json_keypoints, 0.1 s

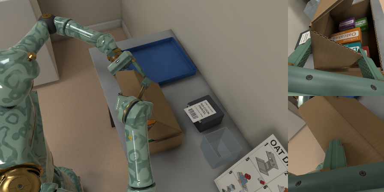R 512 -41 261, 21 68 -70, 87 -46 -18, 0. L 570 127 164, 31 -87 -39, -77 0 -63, 85. Base. Camera 352 -578 1005, 21 58 -79, 94 -34 0
{"right": {"points": [487.0, -122.8, 345.3, 503.6, -36.3, 263.2, 521.0, -45.4, 259.5]}, "left": {"points": [532.0, 230.9, 211.2, 529.1, 127.2, 131.1, 610.5, 126.8, 197.8]}, "base": [0.0, 0.0, 0.000]}

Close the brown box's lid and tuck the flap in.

{"right": {"points": [471.1, -123.4, 306.3, 502.1, -32.9, 233.1, 516.5, -45.2, 226.8]}, "left": {"points": [532.9, 230.6, 213.8, 530.1, 126.9, 134.5, 610.4, 126.6, 198.5]}, "base": [-0.1, 0.0, 0.000]}
